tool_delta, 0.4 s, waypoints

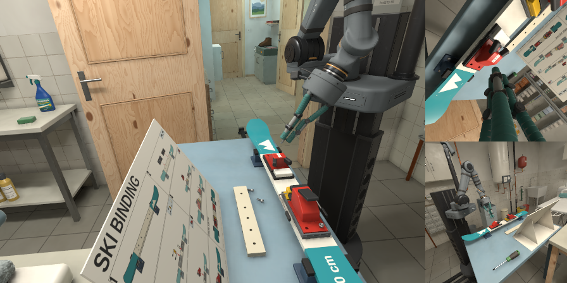R 201 318 644, -56 83 -4, 1 -4 -100, 9. Base. Camera 471, -3 45 89, 100 7 0

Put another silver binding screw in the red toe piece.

R502455519503551504491 B500500500
